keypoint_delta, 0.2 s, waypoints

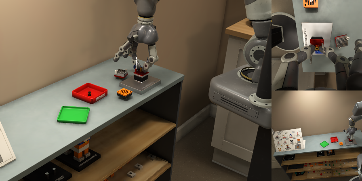R 63 670 1543, -1 100 -1, -78 0 62, 9, tips 0 -16 176, 30 112 167, 0 16 178, -30 112 167. Camera 757, 3 45 89, 100 -6 0

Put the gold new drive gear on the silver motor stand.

R500505500493500506507500494t500502499i500500500m500496498r500500500
